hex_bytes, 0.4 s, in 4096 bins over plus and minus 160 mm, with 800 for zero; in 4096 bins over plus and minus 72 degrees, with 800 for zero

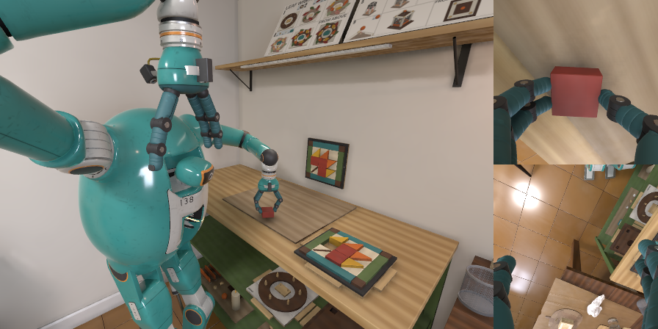R -94 83 372, 0 100 0, 39 0 92, 126, tips 0 -75 146, 12 74 147, -12 74 147. L 91 482 934, -1 100 -1, 100 1 5, 47, tips 0 32 145, 12 -32 147, -12 -32 147. Base. Camera 534, 0 28 96, 100 0 0

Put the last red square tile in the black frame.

80080080080080080000080080080080080080080080080080480169A800800800BF1800800800800800800800800800800800800
